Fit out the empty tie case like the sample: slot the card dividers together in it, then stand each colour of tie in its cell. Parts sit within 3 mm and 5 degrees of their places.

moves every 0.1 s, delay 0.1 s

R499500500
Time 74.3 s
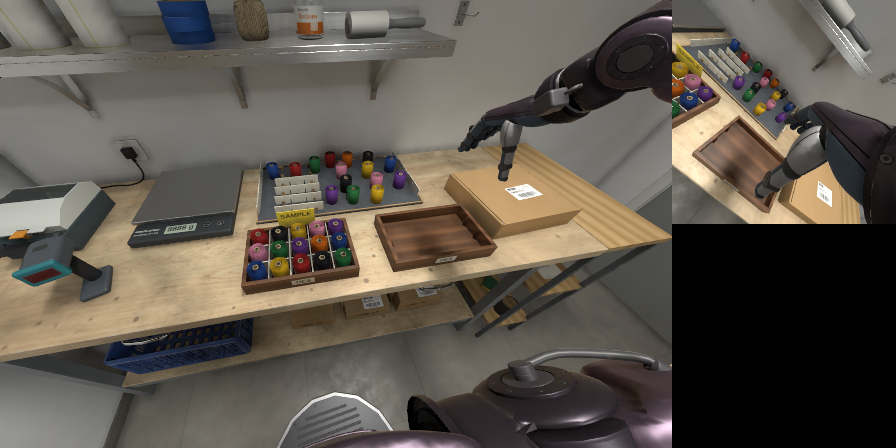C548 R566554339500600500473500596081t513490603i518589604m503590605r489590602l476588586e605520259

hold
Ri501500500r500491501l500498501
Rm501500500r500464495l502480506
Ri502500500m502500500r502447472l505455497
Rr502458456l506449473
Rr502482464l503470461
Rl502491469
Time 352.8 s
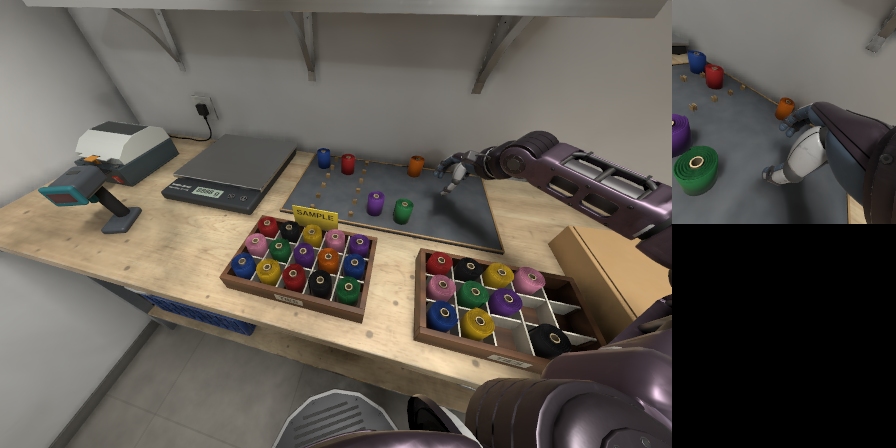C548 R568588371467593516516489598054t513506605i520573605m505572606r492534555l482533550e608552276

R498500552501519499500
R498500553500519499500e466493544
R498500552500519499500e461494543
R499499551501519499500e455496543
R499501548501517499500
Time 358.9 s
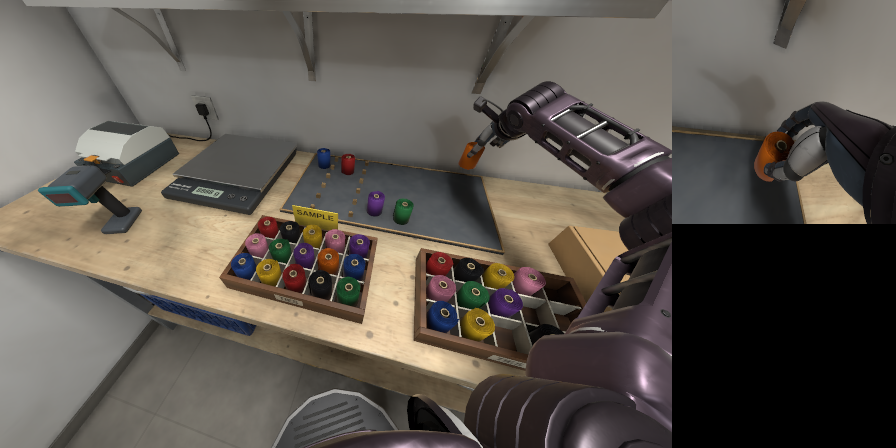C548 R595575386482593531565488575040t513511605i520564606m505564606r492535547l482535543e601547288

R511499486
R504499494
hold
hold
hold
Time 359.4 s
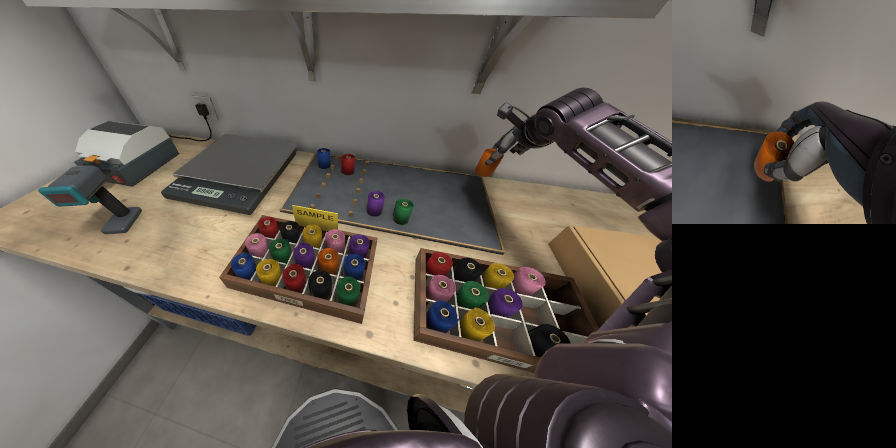C548 R601575379482593531565488575040t513511605i520564606m505564606r492535547l482535543e605549281

hold
R498500500
R498500501t500517497i500493498r499501500
hold
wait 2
B501502499
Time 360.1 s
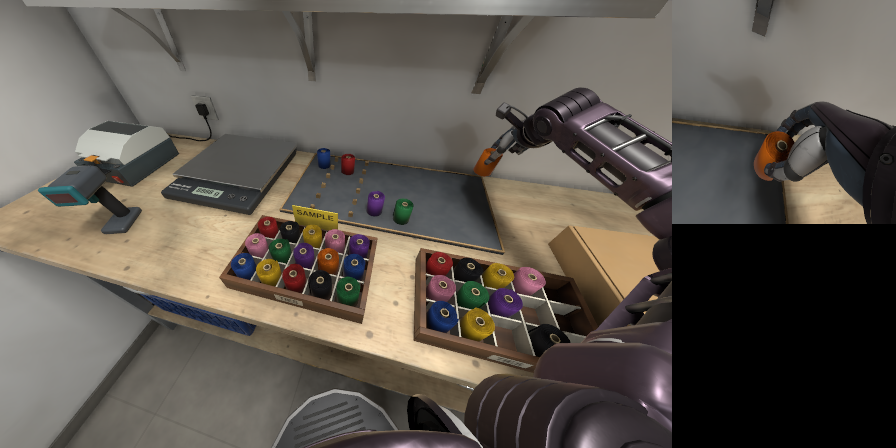C548 R600575379482593531565488575040t512511605i521564605m505564606r491536547l482535543e605549282

B504509496
B508519492
B512528487
B515537483
B519544480
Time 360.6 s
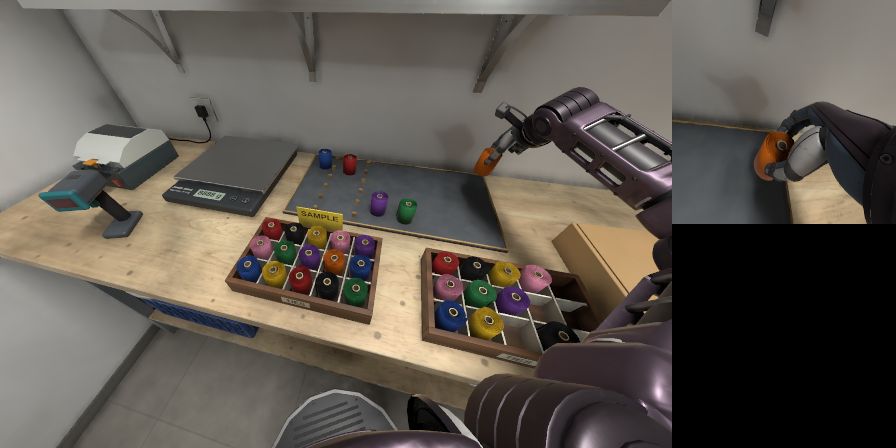C548 R600575379481593531565488575040t512511605i521564605m505564606r491536547l482535543e604549282

B522551477
B524555475
B525559473
B526561472
B527562471
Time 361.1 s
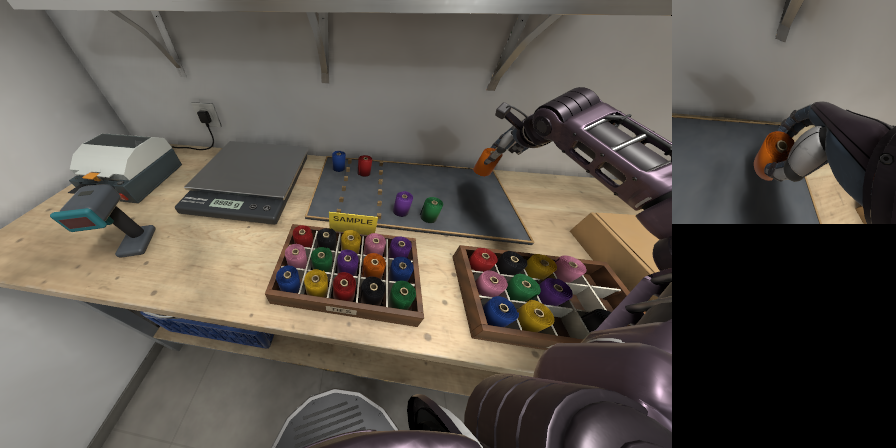C548 R600575379482593531565488575040t512511605i521564605m505564606r491536547l482535543e605549282

Rt502517497i499493499 B527561472
B525558473
B523554475
B521548478
B518541481
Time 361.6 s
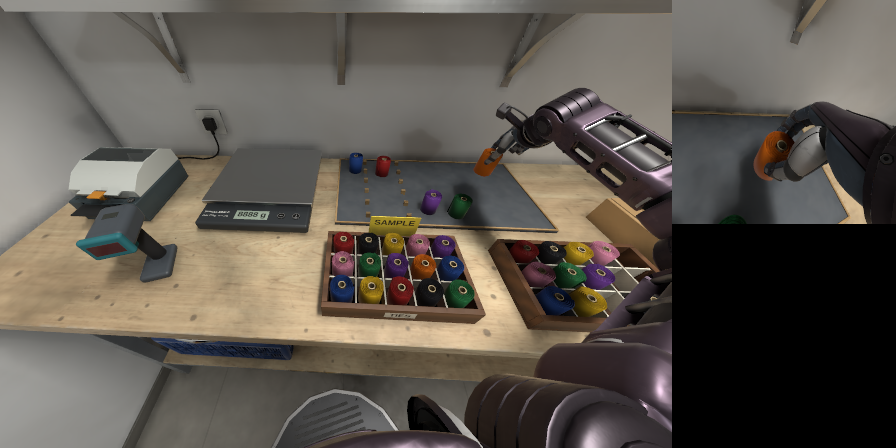C548 R601575379482593531565488575040t513512604i521564605m505564606r491536547l482535543e606549282

B514534485
B510525489
B507515493
B503506497
hold
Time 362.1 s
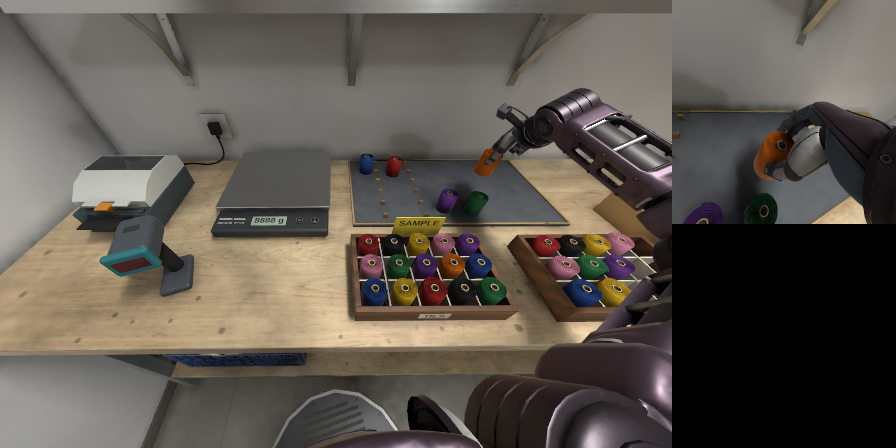C548 R601575379482593531565488575040t513512604i521564605m505564606r491536547l482535543e606549282

hold
hold
hold
hold
hold
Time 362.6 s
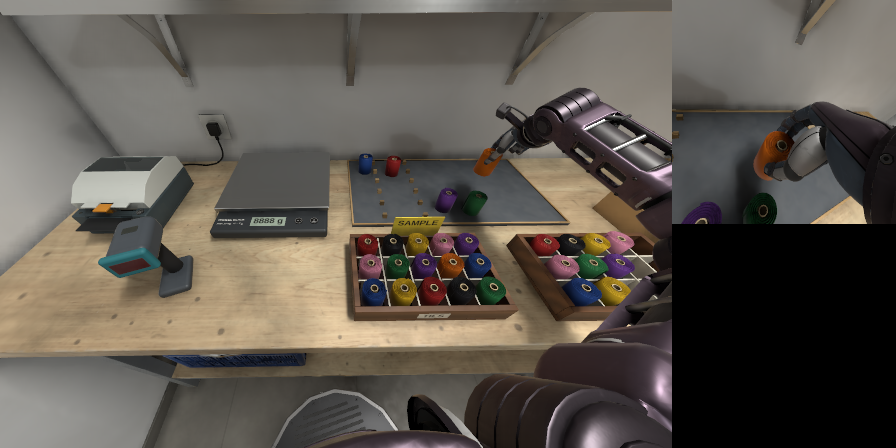C548 R600575379482593531565488575040t513512604i521564605m505564606r491536547l482535543e605549282

hold
R506500491
R514500483
R524500473500501500500
R531501466
